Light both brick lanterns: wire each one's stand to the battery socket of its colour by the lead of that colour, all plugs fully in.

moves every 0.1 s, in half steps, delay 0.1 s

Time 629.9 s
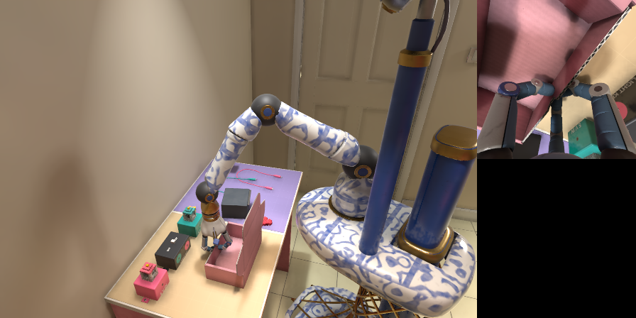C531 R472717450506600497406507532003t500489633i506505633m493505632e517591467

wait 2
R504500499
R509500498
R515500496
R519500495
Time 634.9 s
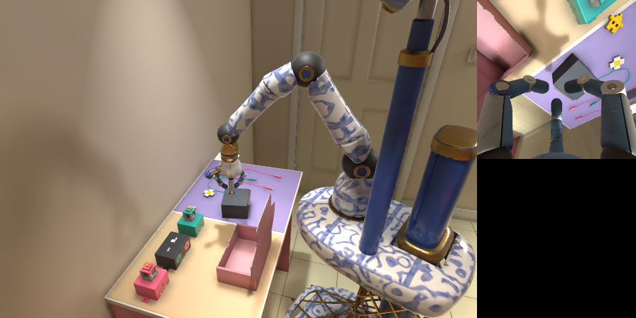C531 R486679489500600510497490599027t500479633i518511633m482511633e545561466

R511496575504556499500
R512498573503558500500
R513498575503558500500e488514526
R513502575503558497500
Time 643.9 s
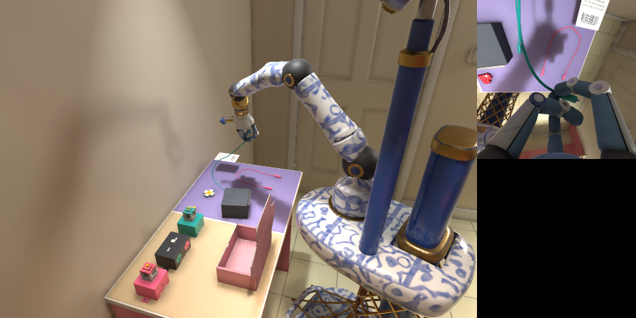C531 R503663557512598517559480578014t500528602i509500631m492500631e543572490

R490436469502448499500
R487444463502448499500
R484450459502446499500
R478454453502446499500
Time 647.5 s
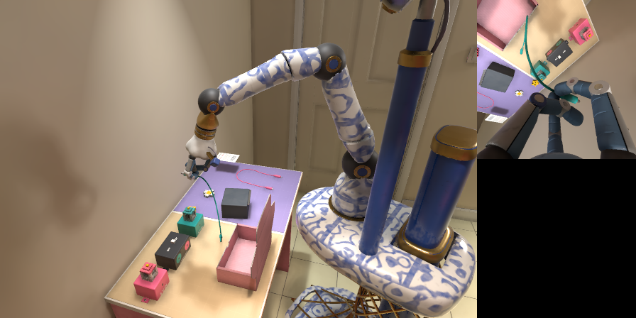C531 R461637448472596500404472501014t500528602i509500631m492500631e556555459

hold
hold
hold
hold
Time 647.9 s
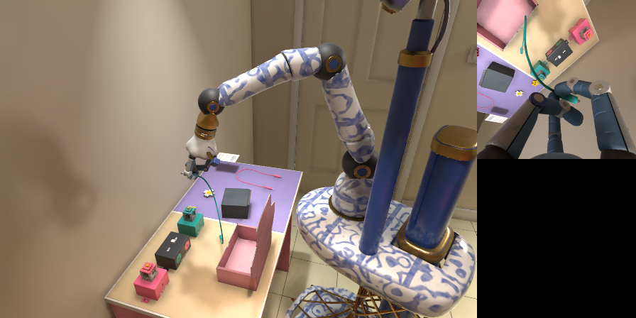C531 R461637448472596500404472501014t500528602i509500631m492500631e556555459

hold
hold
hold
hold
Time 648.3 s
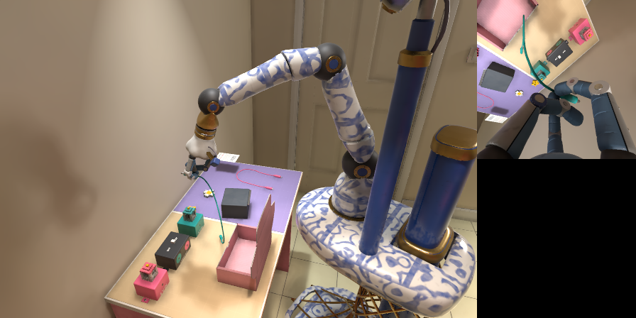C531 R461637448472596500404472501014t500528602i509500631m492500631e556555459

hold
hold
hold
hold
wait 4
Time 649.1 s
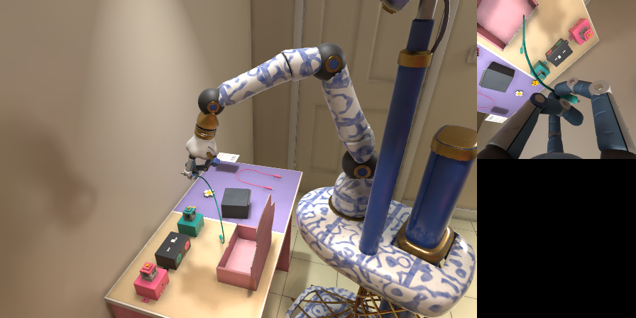C531 R461637448472596500404472501014t500528602i509500631m492500631e556555459

hold
hold
hold
hold
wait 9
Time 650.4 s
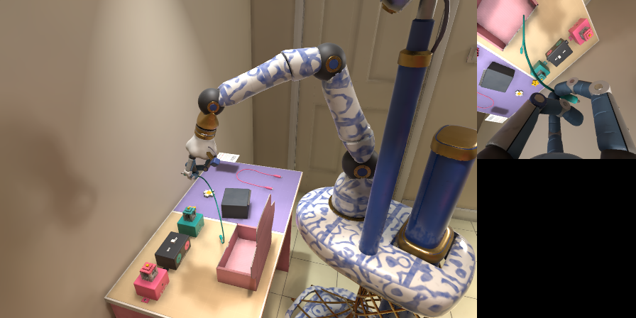C531 R461637448472596500404472501014t500528602i509501631m492500631e556555459

hold
hold
hold
hold
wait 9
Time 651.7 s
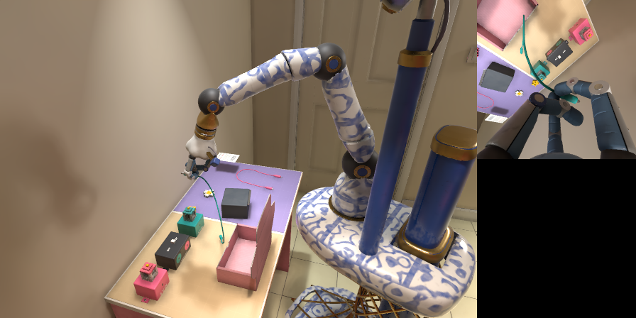C531 R461637448472596500404472501014t500528602i509501631m492500631e556555459

hold
hold
hold
hold
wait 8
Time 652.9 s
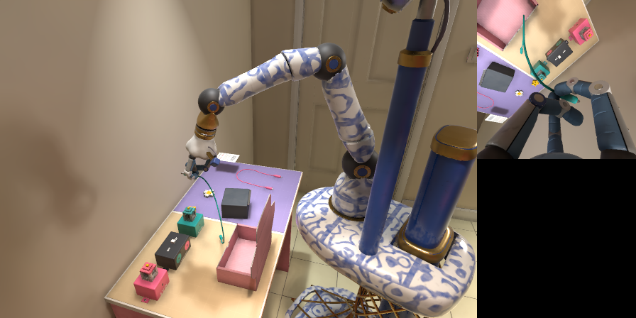C531 R461637448472596500404472501014t500528602i509501631m492500631e556555459

hold
R495502497500502500500
R485504492500506500500
R473510486500512500500
R460514481500518500500
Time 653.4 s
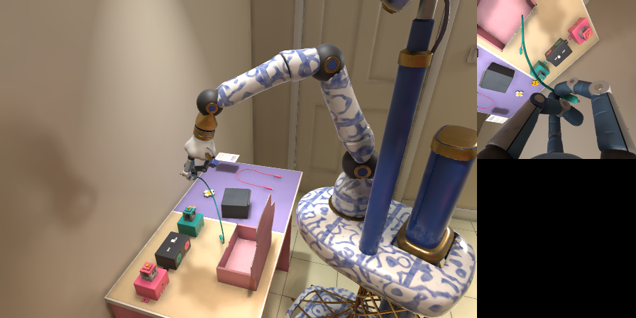C531 R459637447472596501404472503014t500528602i509501631m492500631e554556458

R448520473500522500500
R442526468500526500500
R442536465498528501500
R452544468500526503500
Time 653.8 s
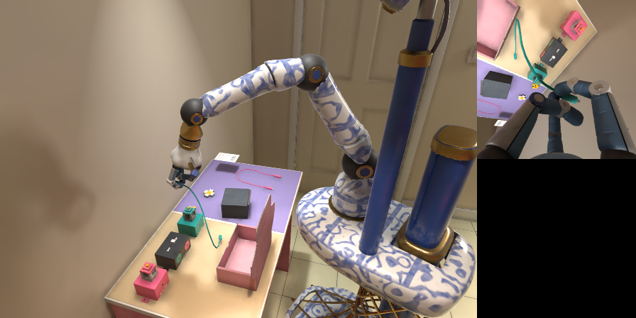C531 R448642441474596505406473519014t500528602i509501631m492500631e543562455

R464554470501522502500
R476564471501520502500
R487574475500518503500
R495578475498516501500
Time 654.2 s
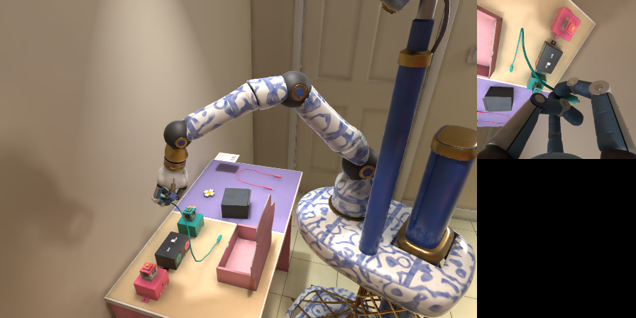C531 R440654435475596511411473536014t500528602i509500631m492500631e532571449

R502580480498514501500
R504578483498510501500
R515570493
R525566502
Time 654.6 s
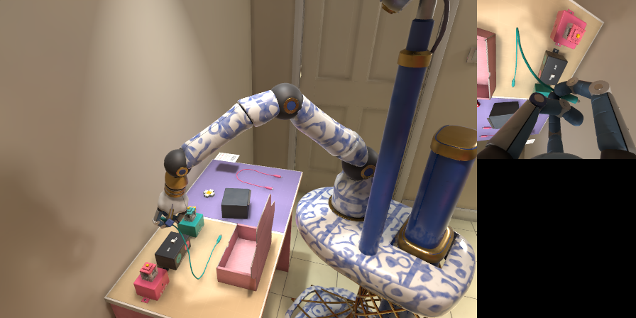C531 R440671430476596513415473545014t500528602i509500631m492500631e526577444

R536558512501494502500
R545552519500488500500
R550544526500486500500
R550540528500486500500
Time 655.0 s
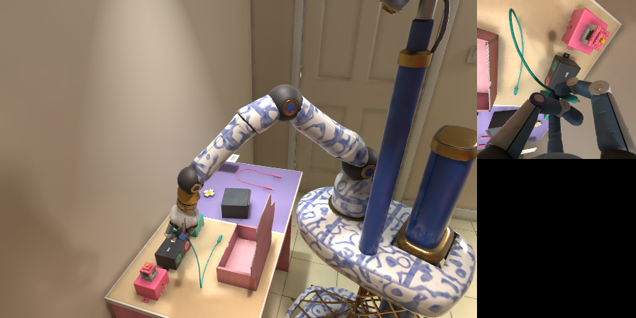C531 R447685433475596512413472541014t500528602i509501631m492500631e527576444

R542532525500486500500
R534526521500488500500
R524518513500492497500
R515512508
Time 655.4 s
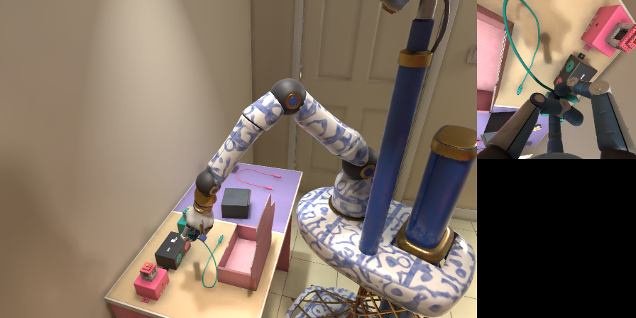C531 R457692438473596509410472533014t500528602i509501631m492500631e529574447

hold
R501500502500500500500
hold
hold
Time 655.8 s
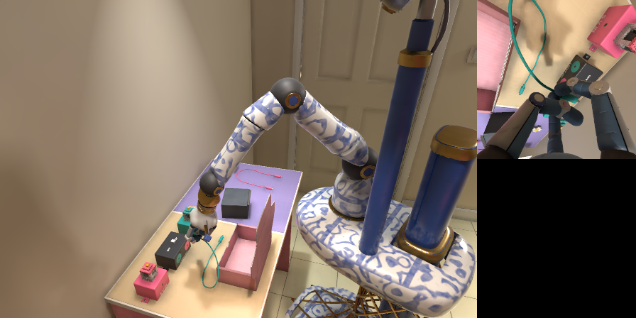C531 R459694439474596509409473531014t500528602i509501631m492500631e529574448

hold
hold
hold
hold
hold
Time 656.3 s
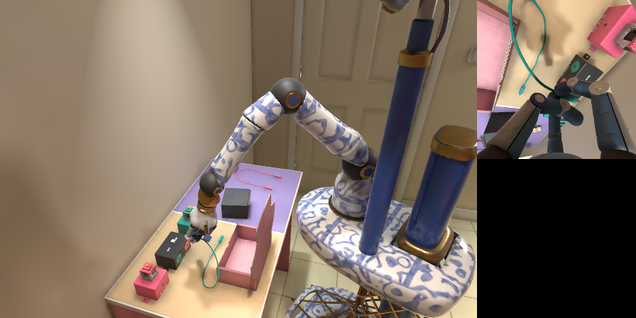C531 R459694439474596509409473531014t500528602i509500631m492500631e529573448

hold
hold
hold
hold
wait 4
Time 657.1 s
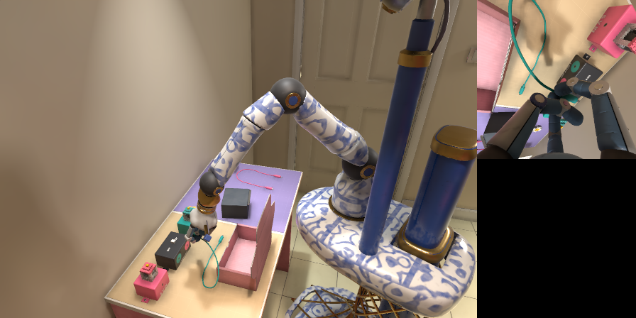C531 R459694439474596509409473531014t500528602i509500631m492500631e529574448

hold
hold
hold
hold
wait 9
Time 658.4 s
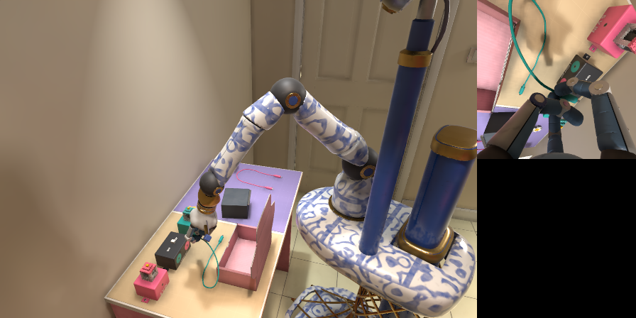C531 R459694439474596509409473531014t500528602i509500631m492500631e529574448

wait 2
R500500500
R500508497499500498500
R499516496499498496500
R496530493498498491500
R493546488495498488500
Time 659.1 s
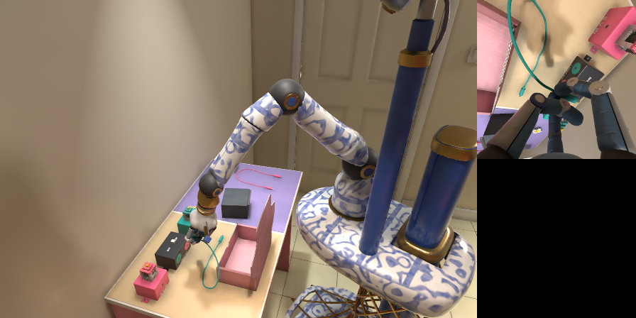C531 R459695438476597508408474531014t500528602i509500631m492500631e528575448

R490558485494498484500
R490564485493500482500e453564522
R487560488496500485500e459562519
R484552493497498490500e465556511
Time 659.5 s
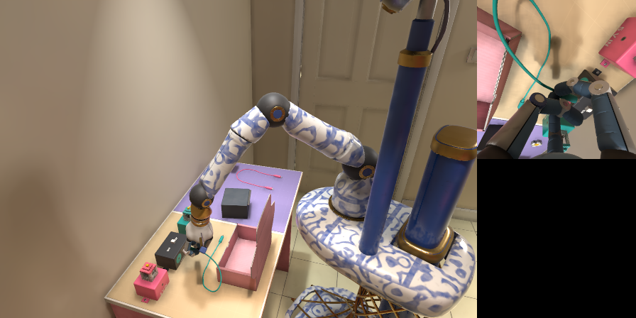C531 R457707435487599504406486531014t500528602i509500631m492500631e519586451

R483540499498498494500
R487528503
R491516502
R494508502
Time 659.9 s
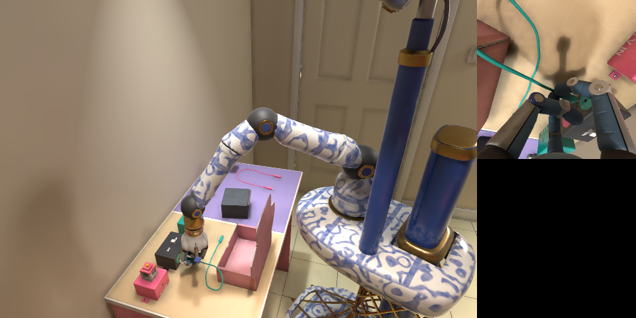C531 R454717434493600503405492530014t500528602i509500631m492500631e513596452

R496504501
hold
hold
hold
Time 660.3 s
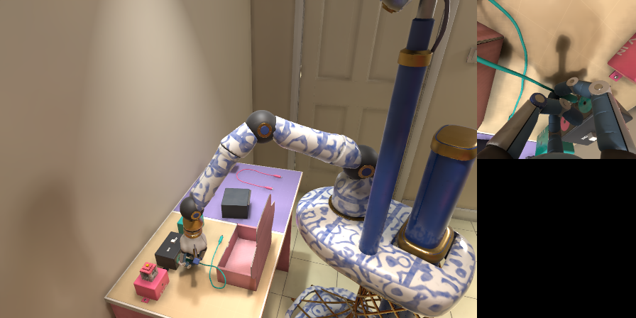C531 R453718435492600503405492530014t500528602i509500631m492500631e512598452

R496498501
R490500503
R487502506
R485504507500498500500
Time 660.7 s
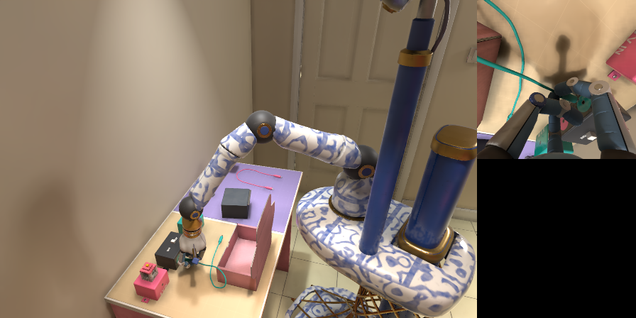C531 R452718435492600503405492530014t500528602i509500631m492500631e512598453

R488504505
R492504506
R494506508
R494508508
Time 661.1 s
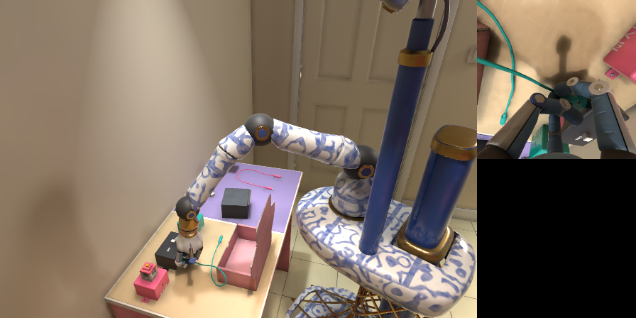C531 R449719436492600503405492529014t500528602i509500631m492500631e511601454

R492506506
R492502506
R490498503
R488496502
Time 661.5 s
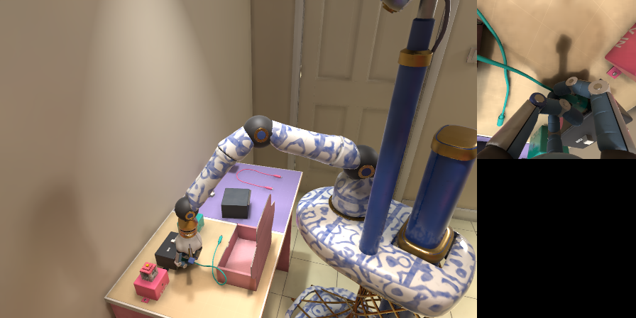C531 R448720437492600503405492529014t500528602i509499631m492499631e510602454

R488494502
R488494502
hold
hold
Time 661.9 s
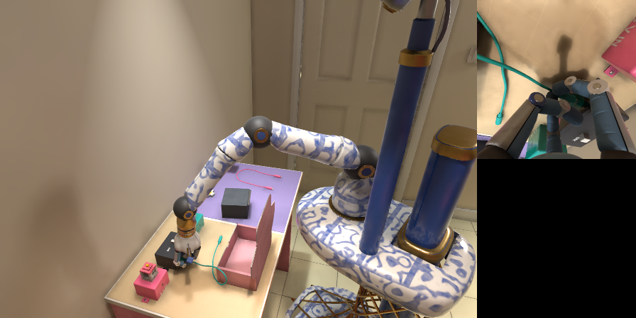C531 R447720437492600503405492529015t500528602i509497630m492496630e510603454

hold
R493498504500502506500
R491498502501502510500
R490498501504504515500
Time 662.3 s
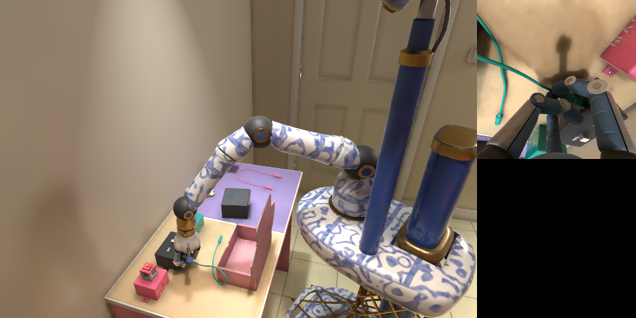C531 R447720437491600503405491530015t500528602i509497630m492496630e510602454

R488498502508504519500
R487498503507502520500
R485498504507502520500
R484500506508502522500
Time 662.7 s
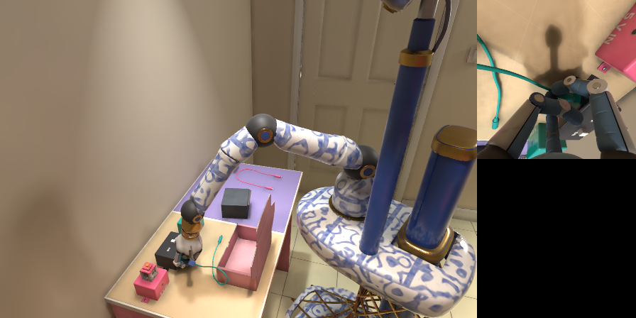C531 R446720437479598507407478531016t500528602i509495630m492494629e512598448

R482500507508500522500
R481498508507500523500
R481498508505500522500t500500499
R484500506506500516500m512508496
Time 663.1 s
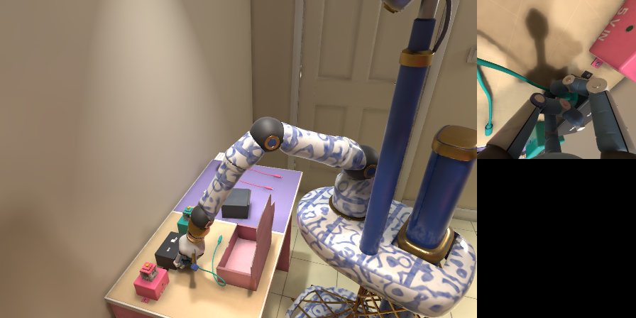C531 R444720438464592512412462530018t500528602i509494629m493492628e515596435

R484500506505500512500m512508496
R484500506502500509500
hold
Rt500500501
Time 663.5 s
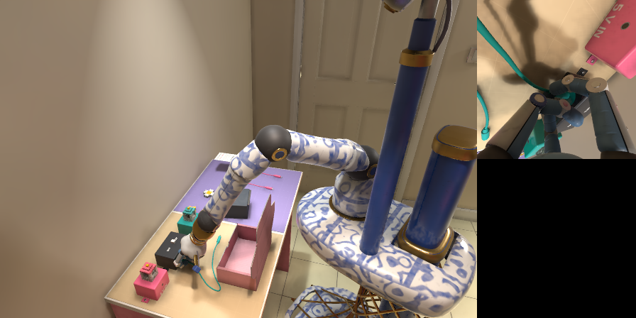C531 R443720438456589515416454528019t500528601i509492627m492490626e517598426

hold
hold
R491498502500502500500
R500498500499502498500
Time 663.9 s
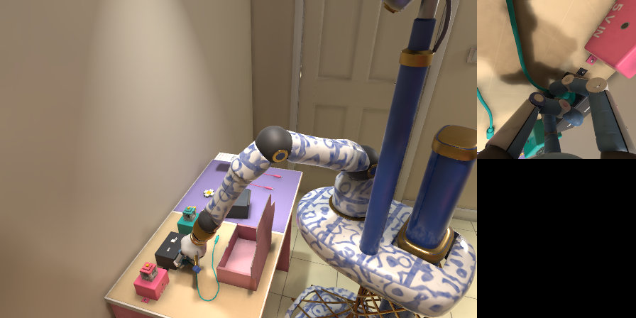C531 R443720438456588515416453528019t500528602i509492627m492490626e518598425

R507498496499500496500
R515498496498500494500
R515500496498500494500
R512500495
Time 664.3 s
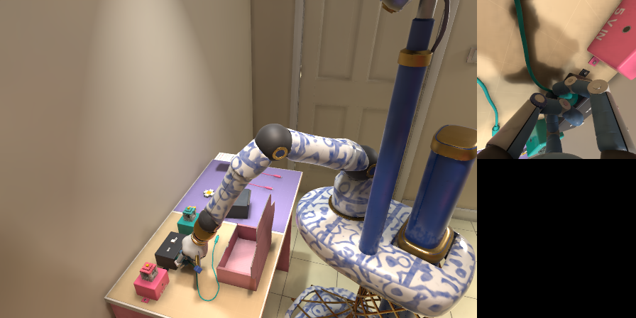C531 R445720438458590514415456529014t500528602i509499631m492497630e518596426

R509500495499500498500
hold
hold
hold
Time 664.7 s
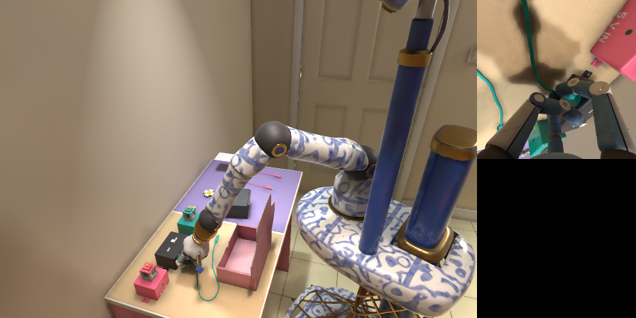C531 R446720437460590513414457529014t500528602i508503632m492501632e518595427

Ri512507503m488507504
Ri516510509m485511509
Rt500500499i516511509m485512509
Ri508506506m491507506
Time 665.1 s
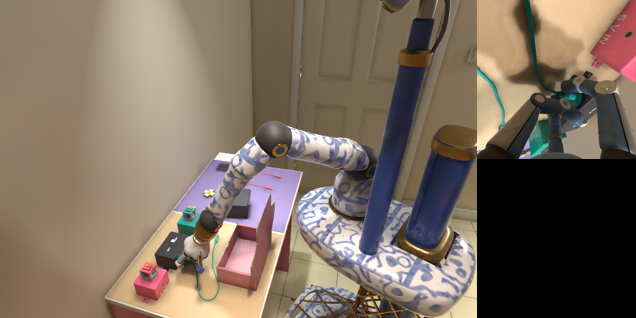C531 R447720437460591513414457529030t500528602i519509638m482508637e518595427

Rt500500499i498500504m501500504
Ri494497503m506497503
Ri494497503m506497503
Rt500500501i497499503m503499503
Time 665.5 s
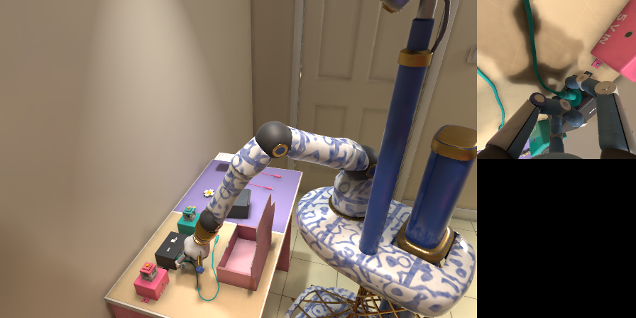C531 R447720437460590513414457529032t500528601i519511644m481510644e518595427

Rt500500502m500500503
hold
Rm500500501
hold
R500496500t500490511i513507499m488507499
R504488499t500463527i513507491m488507491
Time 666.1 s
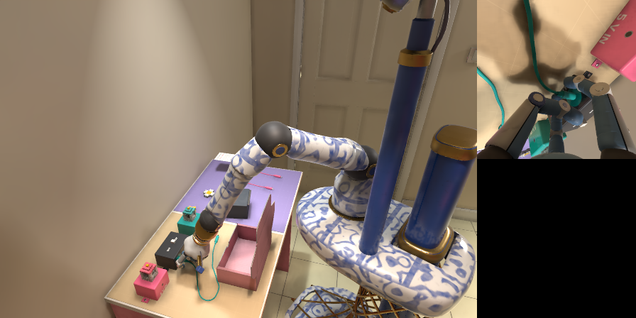C531 R447720437460590513414457529031t500528603i518511646m481511647e518595427

R512476498t500452527i508504486m492505486
R520456496500504500500i501501488m498501488
R527440495500508497500t500481506i495497494m505498494
R533438501499518496500t500491502i492495499m508495499
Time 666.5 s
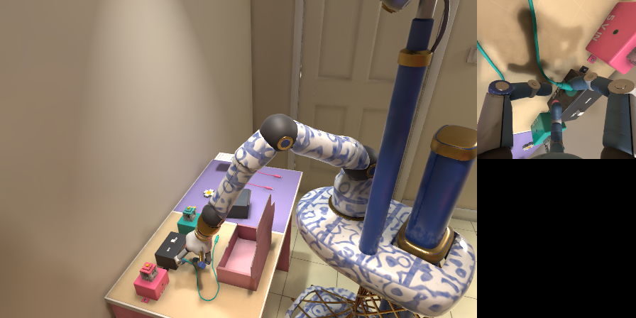C531 R450712436460590514415457531038t500482631i527515633m473515633e521590427

R536444509499532496500i496497500m505497500
R538456517498544494500t500501500i496497500m505497500
R538468526495554494500t500504499i499500499m501499499
R537476532495558494500t500508497i494497496m506497496e512484505
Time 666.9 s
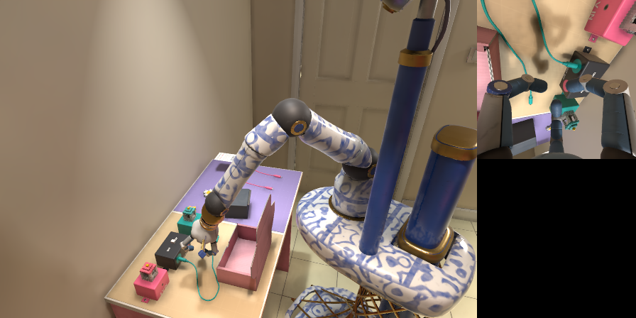C531 R458701439467592522425461553031t500477633i521512633m480512633e528580427

R537480534495560494500t500499499i498499499m502499499e509488508
R539486543495560494500t500502499i493496497m507496497e505492509
R541490552496560495500t500497502i501500502m499501502e502492512
R544496562497560497500t500501500i499499500m502499500
